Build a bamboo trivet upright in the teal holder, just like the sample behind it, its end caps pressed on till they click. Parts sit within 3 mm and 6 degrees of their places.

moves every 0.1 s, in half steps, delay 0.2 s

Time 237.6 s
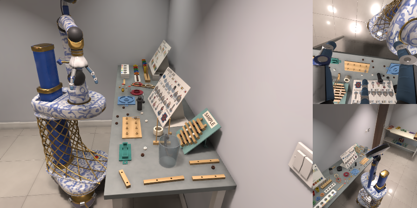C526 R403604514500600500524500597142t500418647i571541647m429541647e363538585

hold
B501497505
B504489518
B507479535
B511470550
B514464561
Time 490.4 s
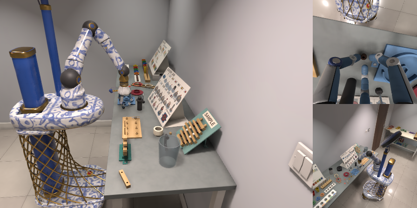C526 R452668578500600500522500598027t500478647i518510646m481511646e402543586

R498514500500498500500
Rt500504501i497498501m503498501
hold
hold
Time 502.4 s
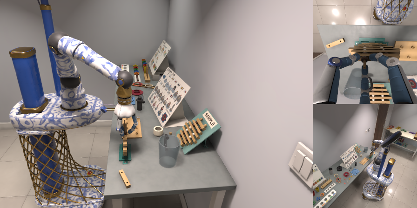C526 R471636449500600500538500593027t500478646i519511646m482511646e399545476

hold
R500480500
R500458502
R500430506
R502416516
R504424544
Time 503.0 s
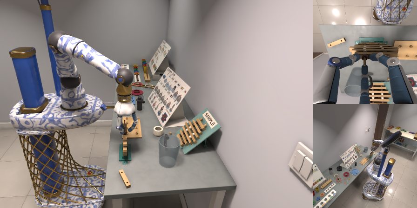C526 R471632449500600500538500593027t500478646i519511646m481511647e398543478

R508448574t500497500i503501500m497502500e492468540
R510472604t500496500e494468546
R512490622
R513504630
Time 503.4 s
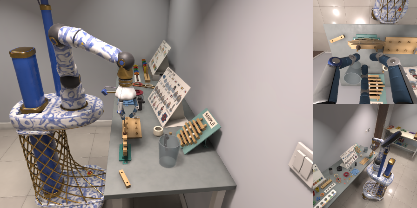C526 R472617458500600499538500593028t500478646i519511646m481511647e397537486

R513512630
R510516628
R510516628e512486538
R511516630e516492532
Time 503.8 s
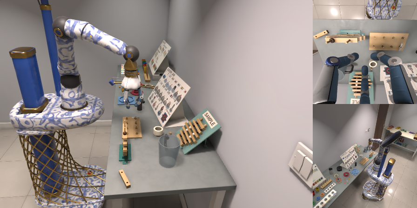C526 R475617484500600499538501593034t500474646i522512646m478512647e397530497

R510518628e522494530
R508520628e526498528
R508522628e532500524
R506522628e538504522
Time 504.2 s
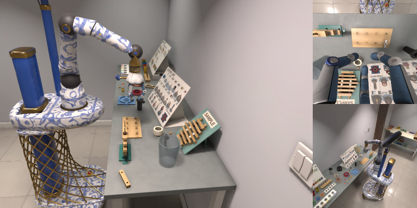C526 R477620511500600499538501593034t500474646i522512646m478512647e401528505

R506524628502500498500e544508522
R504526626
R502528628
R502528626
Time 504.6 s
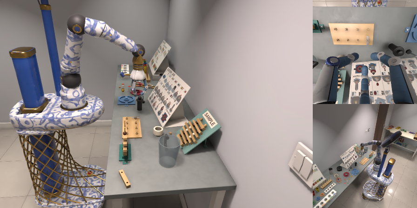C526 R479625538500600499538501593034t500474646i522512646m478513647e410529511

R502530626
R500532626
R498536626
R498540624502498498500e564540560
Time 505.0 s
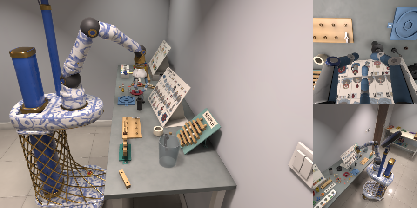C526 R479631565500600499538501592034t500474646i522512646m478513647e423533518

R500544622e562546566
R504550620e558552574
R504558616e552558580
R506566606e546562578
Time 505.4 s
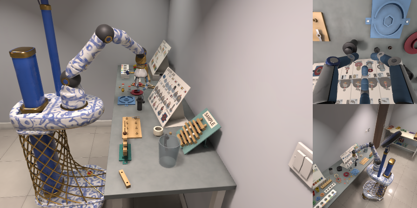C526 R479640591499600499537501593034t500474646i522512646m478513647e437541531

R508568590e536562572
R508558564e526550552
R508542538
R506520516
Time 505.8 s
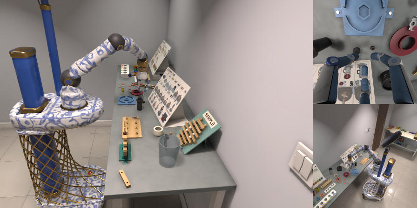C526 R480655615499600499537501593034t500474646i522512646m478513647e448557551

R504506504502500498500
hold
hold
hold
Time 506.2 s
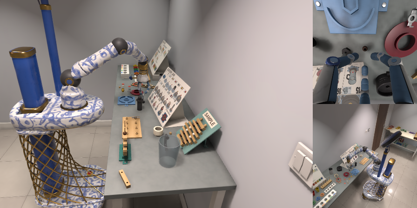C526 R481659619500600500537500593034t500474646i522512646m478513647e450560553

R492518498t500502500i498499500m502499500
R486538498t500502499i497499499m504498498
R486548500t500506498i493496497m508495496
R490546500t500500501i500501500m501500500
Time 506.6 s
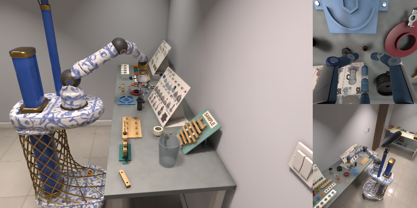C526 R480662618500600500537500593033t500475646i521512646m479512647e450560553

R494538500t500502499i497498499m503498499
R498528500t500499501i502501502m497502502
R500516498t500502499i499499500m501499500
Rt500499501i502501501m498501501
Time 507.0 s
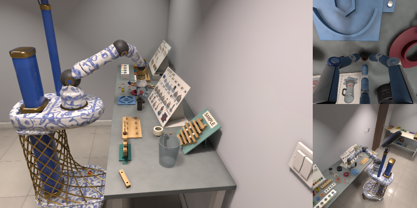C526 R478670619500600500537500593027t500477646i518511645m483510645e451563555

Rt500501500i498499500m502499500
Rt500504499i494497498m506496498
Rt500507498i491495497m509494496
Ri492495497m509495496
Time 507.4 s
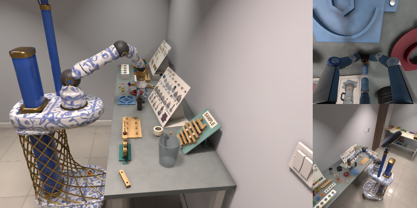C526 R478672618500600500537500593023t500479645i516510645m484509645e451564555

Rt500505498i494496497
Rt500505499i495497498
Rm505497498
hold
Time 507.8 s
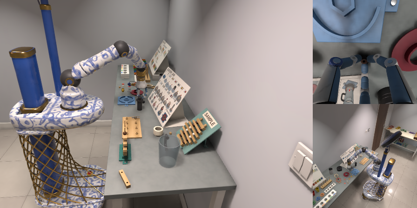C526 R478672618500600500537500593014t500483644i512507644m488507643e451564555

hold
R500484502
R500460500
R496430484i494497497
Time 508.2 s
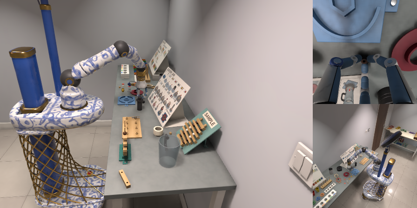C526 R478671618500600500537500593014t500483645i512507644m488507644e451563555

R494410464
R492406438e468436432
R494414412
R502430390
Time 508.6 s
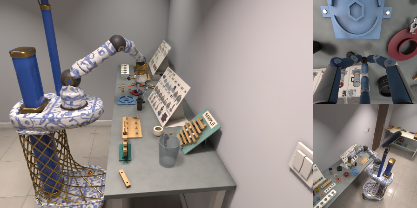C526 R478656614501600500537500593013t500483645i512507644m489507644e447555550

R506444380
R512456374
R514464372
R513470370e454472428
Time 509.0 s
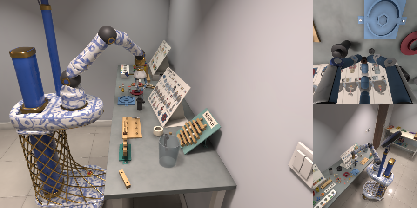C526 R478642591501600501537499593013t500483645i512507644m489507644e437542533

R509474370498500502500e452478432
R505478370t500505498
R499480370498500502500
R495480370
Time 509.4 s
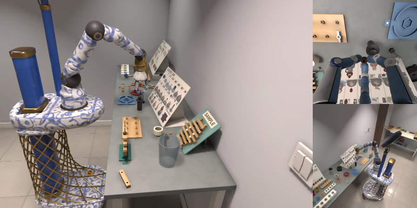C526 R480636564501600501537499593013t500483645i512507644m489507644e426535518

R493480370
R491480370e448488462
R490482372
R487482368
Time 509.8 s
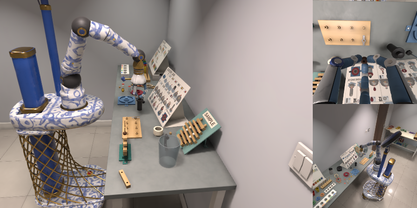C526 R479631533501600501537499593013t500484645i512507644m488507644e411530507

R485482370498500502500
R486482372
R485482370e470508464
R484482372e474512460
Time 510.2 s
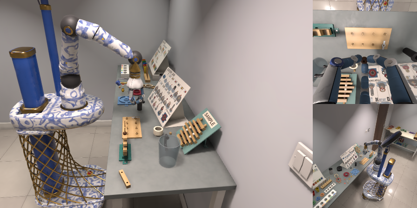C526 R476628509500600501537499593013t500484645i512507644m488507644e403529503

R484482372
R484484376
R484486384
R486488412
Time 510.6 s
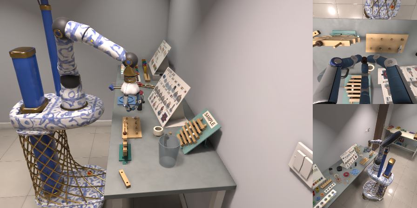C526 R473624482500600501537499593013t500484645i512507644m488507644e397532495

R492492442
R496496472
hold
hold
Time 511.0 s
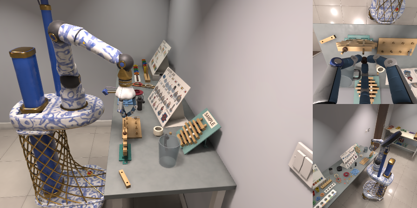C526 R470622465500600500537499593013t500484645i512507644m488507644e395534489

hold
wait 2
R502500502
hold
hold
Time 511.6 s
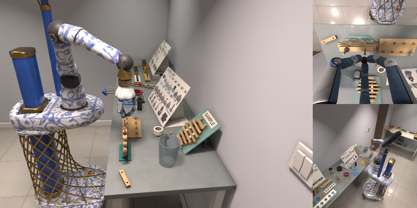C526 R470622465500600500537500593013t500484645i512507644m488507644e395535488

hold
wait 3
R494514500
R488526500
R492526500t500505497m504496498
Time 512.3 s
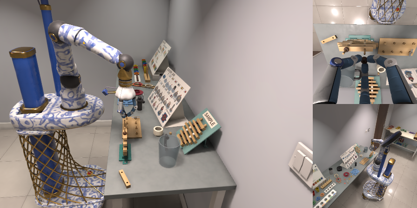C526 R470623465500600500537500593013t500484645i512507644m488507644e395535488

R500516500
R502510500
R500506500
hold
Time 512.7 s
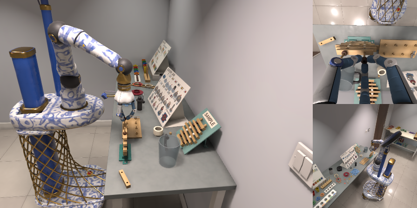C526 R469627465500600500537500593013t500484644i512508644m488507644e395535487

hold
R500500500
hold
R500502500
R500516500
R500530500e504512482
R500536500
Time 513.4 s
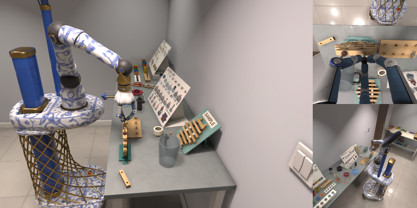C526 R469628465500600500537500593013t500484644i512508644m488507644e395535487

R500532500t500503498i496498498m504498498
R500520500t500501499i499499499m501499499
Rt500499500i501500500m499500500
Rt500499500i501501500m499501500
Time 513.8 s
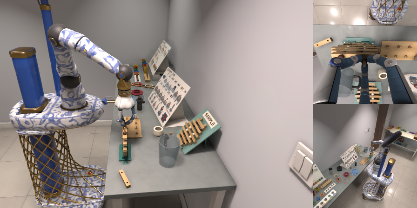C526 R469635465500600500537500593013t500484644i512508644m488507644e396538484

Rt500498500i502501500m498501500
Rt500498500i502501500m498501500
Rt500496500i503502500m497502500
Rt500496501i505503501m494503501
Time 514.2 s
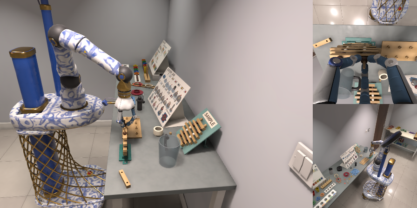C526 R469636465500600500537500593017t500482644i513508644m487508644e397538484

Rt500496502i506503502m494504502
Rt500497502i506502502m495503502
Rm497502501
Rt500498501i503501501m498501501
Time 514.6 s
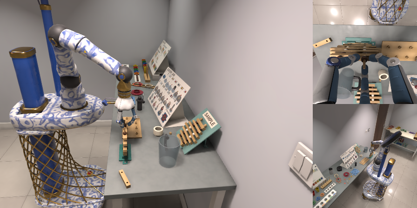C526 R469636465500600500537500593028t500477646i518511645m481511646e397538484

Rt500499500
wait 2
R500482500
R500462500
R500436500
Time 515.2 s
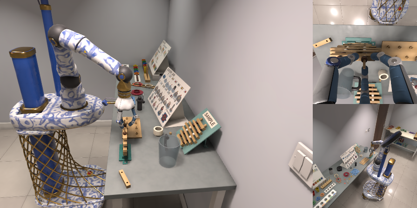C526 R469636465500600500537500593034t500475646i522512646m478512647e397538484

R500422494
R504428474502504502500
R508446448502512500500t500497500i502502500m497502500
R512474418500524500500t500494500i505503500m495503500
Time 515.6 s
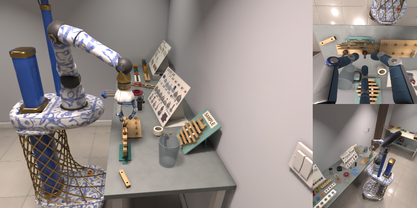C526 R469622464501600500537500593034t500475646i522512647m478512647e394535488

R516498396500538500500
R520528390500544500500e536556440
R522556394500546500500e540564438
R518576402498544500500e542568444
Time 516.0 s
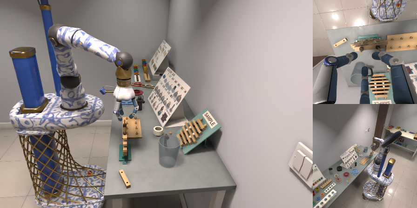C526 R471617449500600501552499585043t500470646i525515647m475515647e398539482

R518588410496540500500
R516596420498538498500
R514602428498534498500
R512604440498528498500
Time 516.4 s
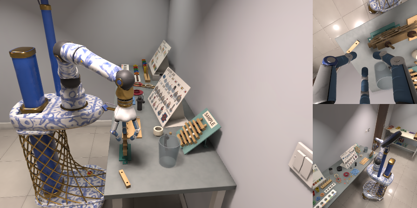C526 R475634426500600501578500563046t500469646i527515647m473515647e408558468

R510600452498520500500
R506578468498512500500
R504554480
R502528492
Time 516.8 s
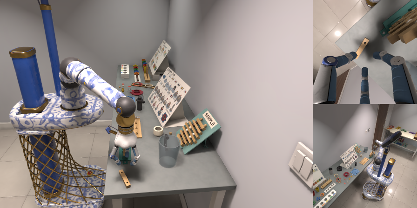C526 R477652415500600501588499548046t500469646i527515647m473515647e414569463

hold
R500500500
hold
R500502500t500502500i498499500m502499500
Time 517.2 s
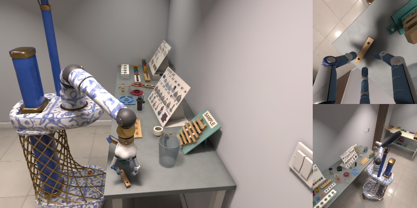C526 R477660413500600501589500546046t500469646i527515647m473515647e415574461

R498518502i497498499m504498498
R496536502498498500500t500506498i492496497m509495497
R496546502t500501500i499500500m502499500
R498544502500498500500t500503499i496498499m504498499e496522490
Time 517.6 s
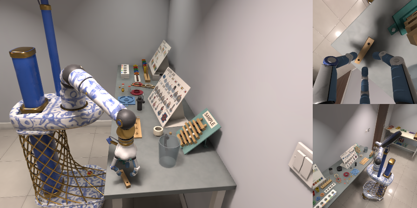C526 R477663413500600500588500547039t500471646i524514646m477513646e415575461

R500536502t500499501i502501502m496502502
R500528500i502501501
R500516500m497502501
hold
